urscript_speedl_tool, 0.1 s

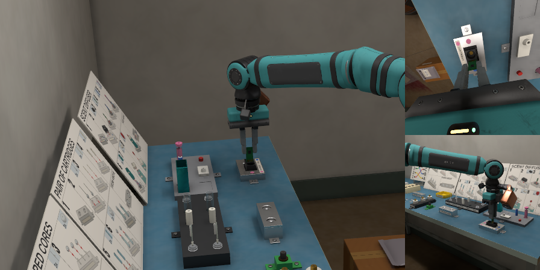R 89 745 1772, 0 100 0, -100 0 -9, 19. Camera 818, -2 37 93, 100 6 0

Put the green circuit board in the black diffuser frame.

speedl(in_tool([-0.001, -0.002, 0.020, 0.00, 0.00, 0.00]), a=5)
rq_move(217)
